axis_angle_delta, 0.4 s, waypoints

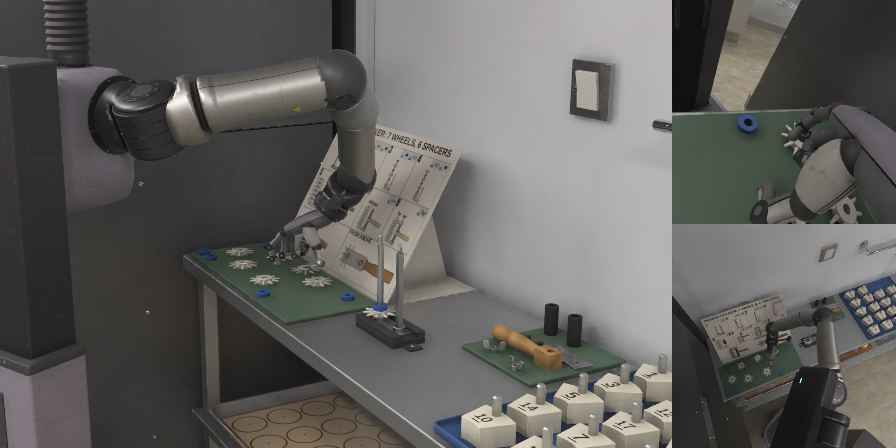R 367 -186 47, -29 -10 -95, -27 96 -2, 32, tips 12 9 91, 13 70 91, 5 37 62, -8 34 56. Base. Camera -977 -1277 593, 78 58 -26, 60 -80 0

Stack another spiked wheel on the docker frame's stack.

position: 0.9 7.6 -2.1; rotation: 0.17 -0.28 0.95 4.3; gripper: 3.2; thumb: 0.0 0.0 0.0; index: 0.0 0.0 0.0; middle: 0.0 0.0 0.0; ring: 0.0 0.0 0.0
base: 0.0 0.0 0.0
